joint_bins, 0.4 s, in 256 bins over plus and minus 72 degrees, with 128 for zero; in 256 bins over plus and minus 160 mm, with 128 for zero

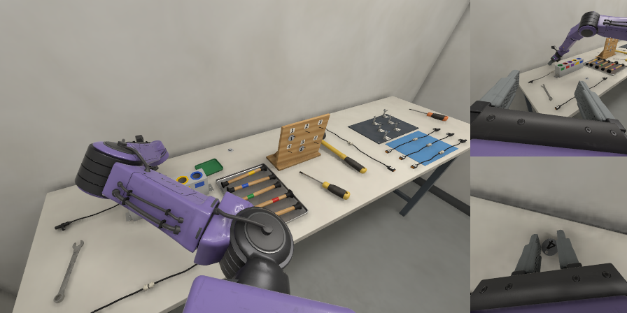R joints 105 8 -52 79 133 -45 101, 585 -637 39, 64 -29 -71, -43 -90 -1, 29. L joints 141 49 26 102 59 -68 67, 519 122 311, 9 -99 -7, -97 -7 -25, 94. Torso joints 717. Head -78 39. Camera 68 -84 624, 15 -76 -63, -98 -20 0

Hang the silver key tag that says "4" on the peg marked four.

128 127 126 129 128 126 131 73 128 128 128 128 128 128 128 255 128 128 128
